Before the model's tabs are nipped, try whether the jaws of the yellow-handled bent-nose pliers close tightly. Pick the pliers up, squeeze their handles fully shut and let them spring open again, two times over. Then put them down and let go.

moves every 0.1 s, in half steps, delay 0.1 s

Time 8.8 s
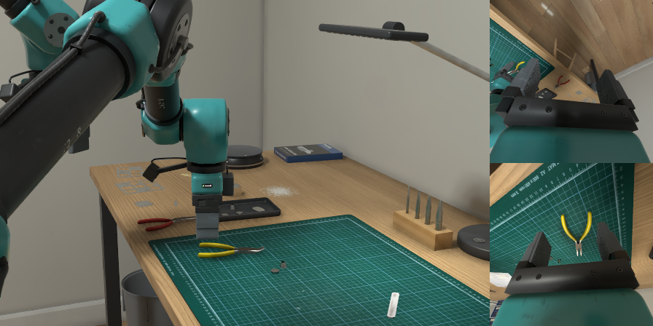C514 R483604532500600500494500600077 L421562517500600500415500552094

R499528504501508498500
R500512503
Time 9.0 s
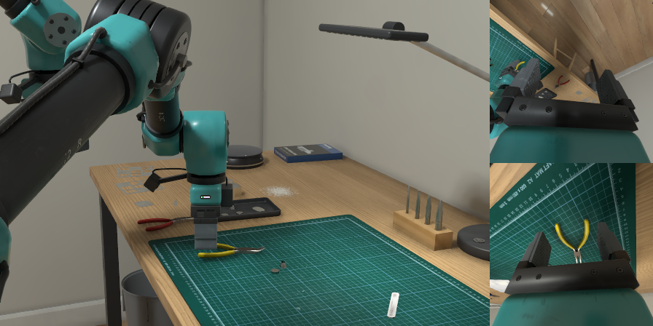C514 R483608533499600499497501600077 L421562517500600500415500552094

hold
hold
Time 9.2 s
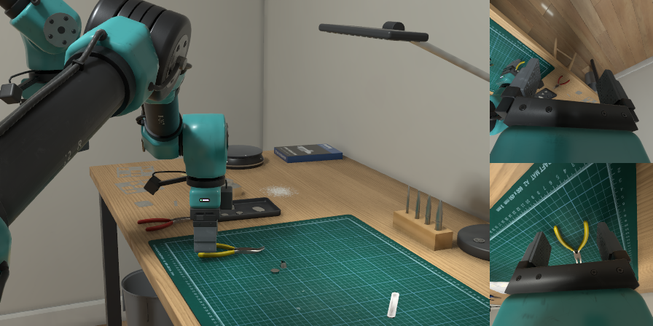C514 R483610534500600500499500600077 L421562517500600499415500552094

hold
R500502500
R498508499500498500500
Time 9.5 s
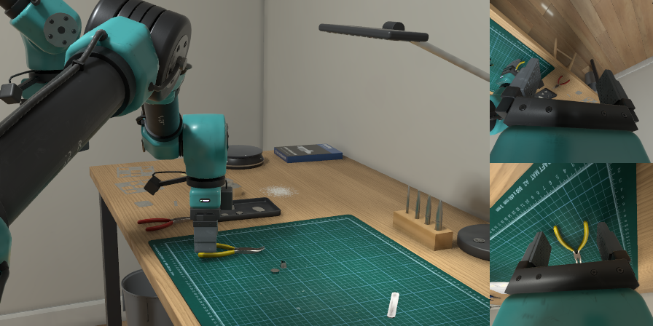C514 R483610534500600500498500600077 L421562517500600499415500552094

R498512499
R500512500
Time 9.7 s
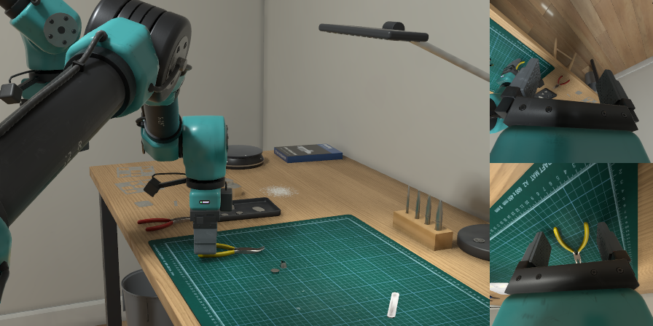C514 R483611534500600500498500600077 L421562517500600499415500552094

R500510500
R500510500
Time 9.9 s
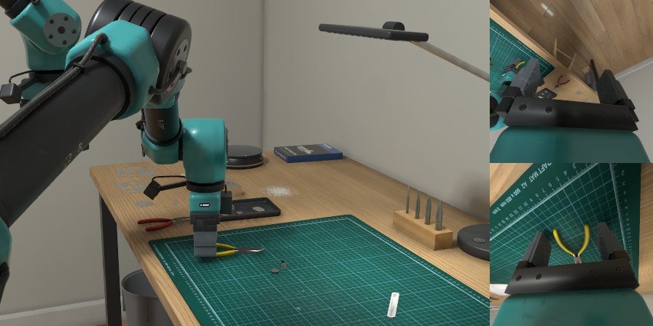C514 R483612534500600500498500600077 L421562517500600499415500552094

R500510500
R500512500
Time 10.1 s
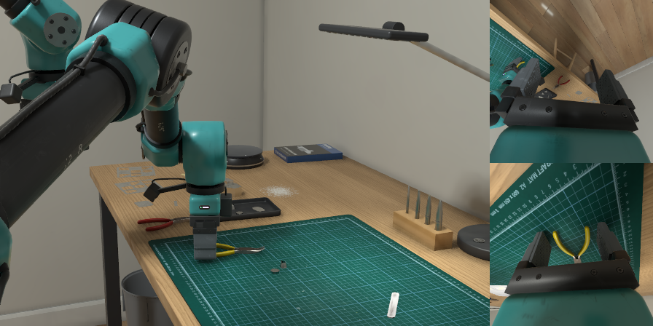C514 R483613534500600500498500600077 L421562517500600499415500552094

R500512500
R500512500
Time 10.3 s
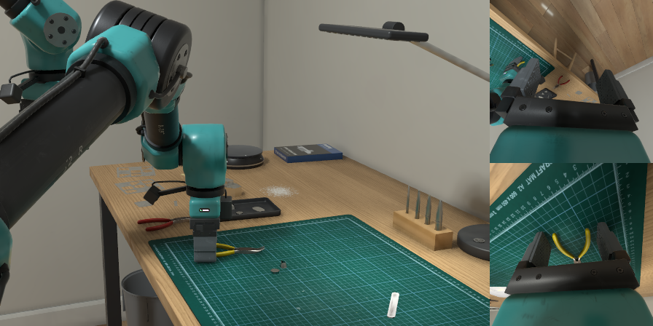C514 R483615534500600500498500600077 L421562517500600499415500552094

R500500500
hold
hold
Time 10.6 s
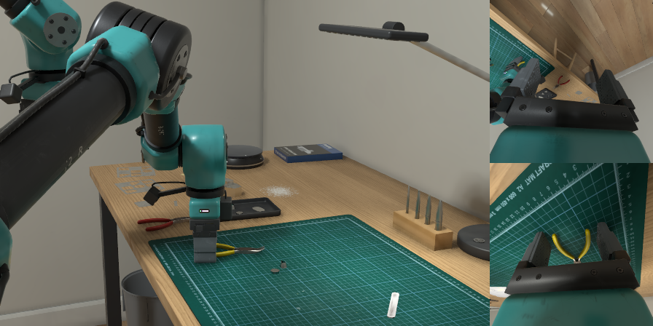C514 R483614534500600500498500600077 L421562517500600499415500552094

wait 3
R500500500500500500473
hold
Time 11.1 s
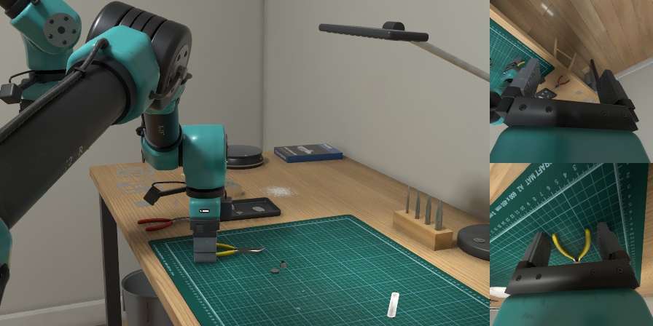C514 R483615534500600500498500600077 L421562517500600499415500552094

hold
hold
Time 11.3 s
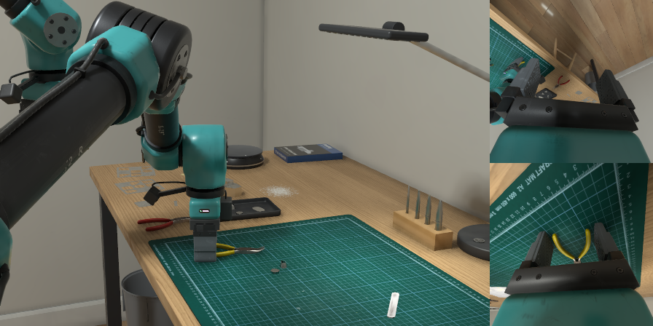C514 R483615534500600500498500600065 L421562517500600499415500552094

hold
hold
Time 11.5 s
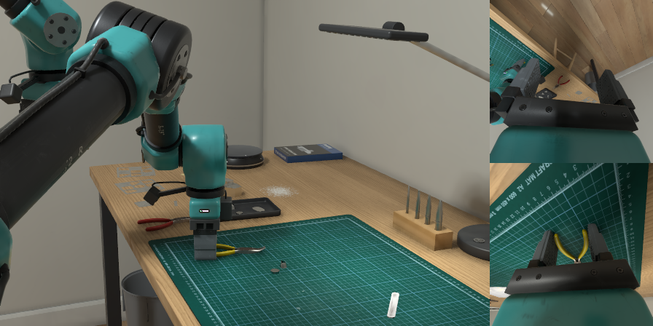C514 R483615534500600500498500600051 L421562517500600499415500552094

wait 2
R502488501
R503476502
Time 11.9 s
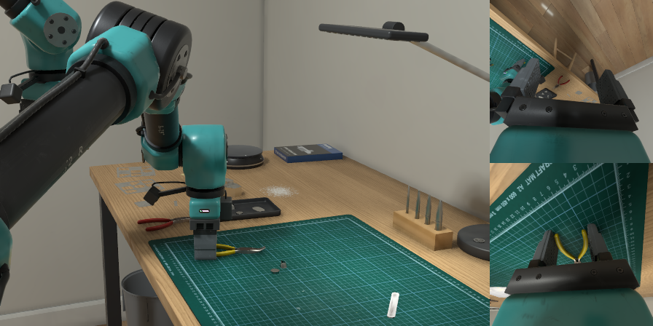C514 R483615534500600500498500600050 L421562517500600499415500552094

R508462503
R512452501
